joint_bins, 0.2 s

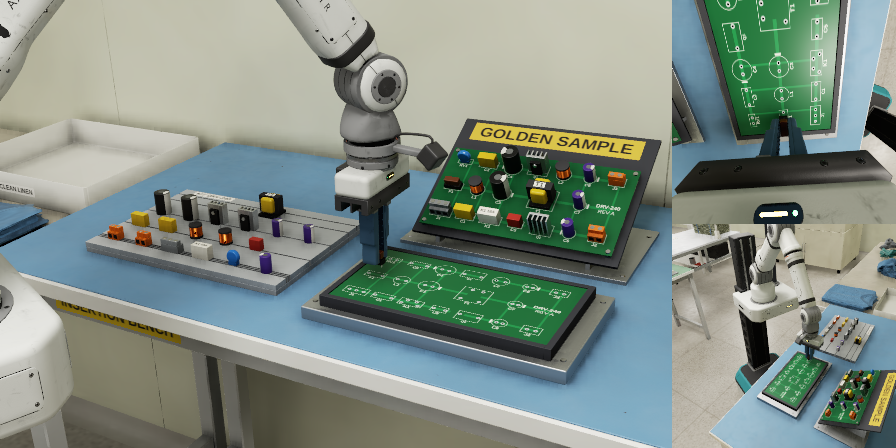R joints 7 40 106 0 35 59, 580 -59 64, -1 0 -100, -91 -40 1, 11. Torso joints 569. Base. Camera -53 -915 553, 51 76 -39, 82 -57 -5

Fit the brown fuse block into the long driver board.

128 131 128 128 125 128 1 128 128 128 128
